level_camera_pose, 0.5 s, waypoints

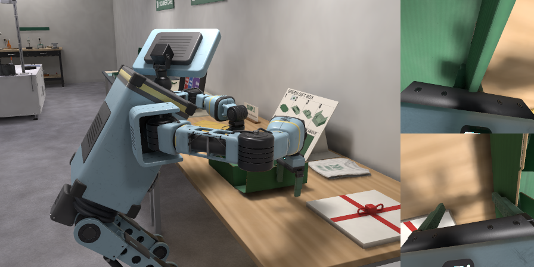R 303 547 1251, -1 100 4, -31 -4 95, 110. L 159 589 1667, 0 100 1, -33 -1 94, 9. Base. Camera 1404, 0 27 96, 100 1 0
R576637563499600504469496595110 L540647667500600501467499594009 B500500500

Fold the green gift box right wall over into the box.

R575640564499600504470496595110 L539649667498600505467495594001
